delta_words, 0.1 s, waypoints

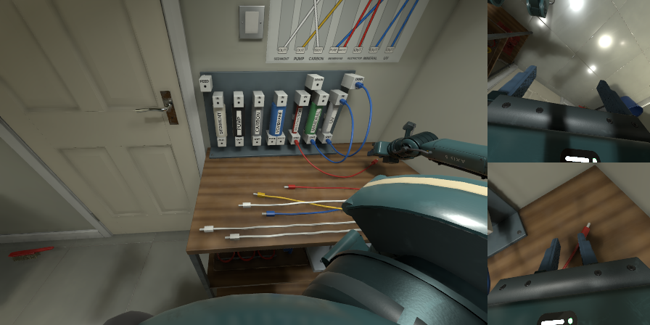R 551 390 555, 19 67 72, 96 1 -27, 33. L -466 249 -72, 0 100 0, -83 1 -55, 110. Base. Head -34 38. Camera 459, 0 61 79, 100 0 0

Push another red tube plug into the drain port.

R left 2 down 2 away 16 tipaway 0 L right 0 tipaway 0 B500500500 E503499
